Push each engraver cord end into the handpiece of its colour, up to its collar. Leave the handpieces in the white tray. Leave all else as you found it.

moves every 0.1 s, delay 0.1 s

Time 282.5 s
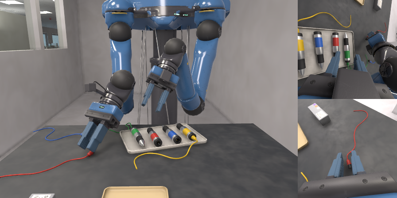C514 R457563393462567436414500551024e470560500 L501545426462578450410456498040e549560497

R501474500e501478498 L500475500e498477497
R500478500e500479500 L500478500e499479499
R500480500e500480500 L500480500e500480500
R500481500e500481501 L500481500e500480501
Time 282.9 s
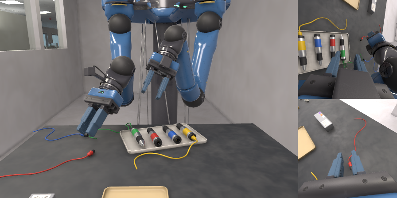C514 R457552392462567436414500551024e470550499 L501534426462578450410456498040e549551496

R500480501e500480501 L500480500e500480500
R500480501e500480501 L501479501e500479500
R500479500e500480500 L500479501e500479500
R500479500e500480500 L500480500e500480500
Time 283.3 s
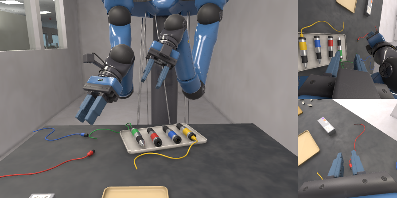C514 R457543393462567436414500551024e470541499 L501525426462578450410456498040e549542497

R500480500e500480500 L500480500e500480500
R500481500e500480501 L500481500e500480500
R500481500e500480501 L500481500e500480501
R500479500e500480500 L500479500e499479500
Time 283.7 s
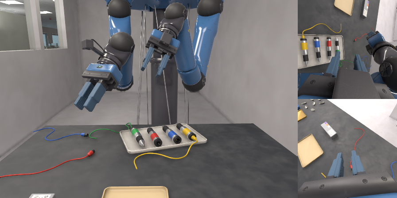C514 R457535392462567436414500551024e470532499 L501517426462578450410456498040e549533497

R500479500e500480500 L500479501e499479500
R500481500e500481501 L500481501e500481501
R500486501e500482503 L500486500e502483504
R500492501e500488503 L500492500e502489504
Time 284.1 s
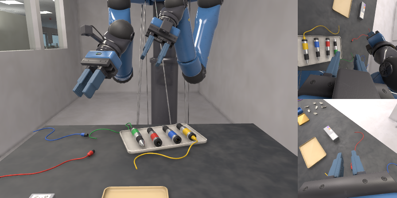C514 R457526393462567436414500551024e470524500 L501507426462578450410456498040e549525497

hold
hold
hold
hold
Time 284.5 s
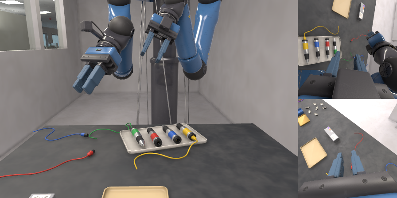C514 R457525393462567436414500551024e470523500 L501507426462578450410456498040e549524498

hold
R500509500504499499500 L500511501502499498500
R500521500509499497500 L500525502504498496500
R500530500514498494500 L500538502507498494500
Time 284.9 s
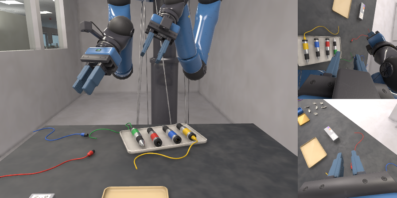C514 R457528393463570439414499550024e470522499 L501511427465580451410458496040e550525499

R501534500518497492500 L500545503509498492500
R501535499520496490500 L500547503511497490500
R501533500521496490500 L500547503511496489500
R500532500521495490500 L500546503511496489500
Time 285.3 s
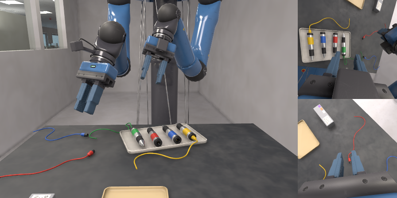C514 R458543392476588460411497546024e467517490 L501530428477590463405471487040e550526502

R501531500521495489500 L500545503512497489500
R501531501521495489500 L500545503512497489500
R501530501519495489500 L500543502511496490500
R500525500514497492500 L500536502509497491500
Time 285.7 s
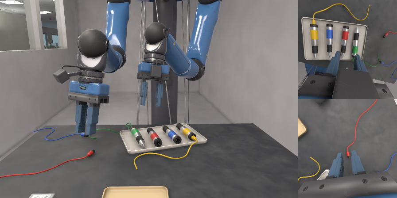C514 R458557392493599489407497538024e463505477 L501551429495598479403490478040e547524500

R500519500508498495500 L500525502506498493500
R500510501503499497500 L500513502503499497500
R500502502501500499500
L501499501500500500500
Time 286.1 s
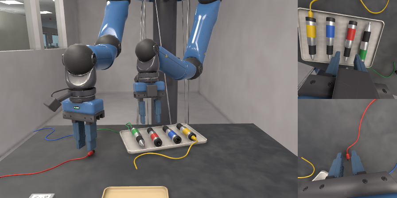C514 R458565392500600500406500535024e461499472 L501561429504599487403500475040e545523499

L501499500
R500501500 L500501499
R500507500 L500509498
R500513500500499500500 L500516498
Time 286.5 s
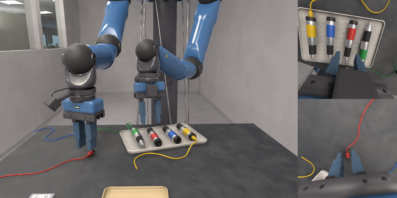C514 R458565392500600500406500535024e461499472 L501561429504599487403500475040e546523499

R501513500 L501518498
R501511500 L501515498
R500508500 L501511499
R500505501 L500507499
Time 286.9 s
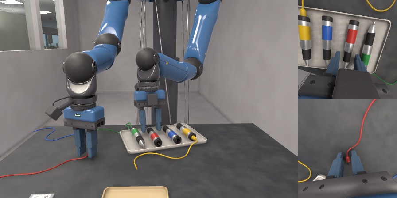C514 R458570392500600500406500535024e461498471 L501568428504599487403500475040e546524499

hold
L500500500
hold
hold
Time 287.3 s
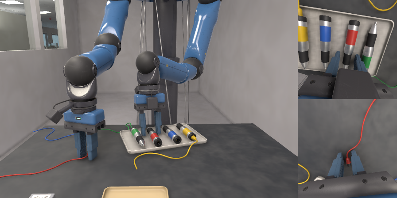C514 R458571393500600500406500535024e461498471 L501570428504599487403500475040e546524499

hold
R500500500500500500476 L500500500500500500460
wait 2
R500499500
hold
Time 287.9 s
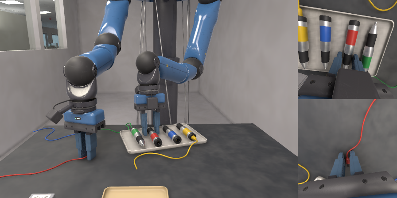C514 R458571392500600500406500535010e461498471 L501570428504599487403500475019e546524499

hold
R501497500 L501496500498502499500
R503492500 L502491498495506498500
R512489501501500500500 L503489491490512496500
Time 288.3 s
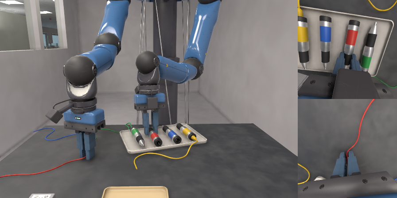C514 R458570392500600500406500535010e462498471 L501569428504599484402501478019e547524500

R526488502504501499500 L505490481483519492500
R537489504507502498500 L506490474479523489500
R542490508509503498500 L506490470478523486500
R541487514509503498500 L505487467478522484500
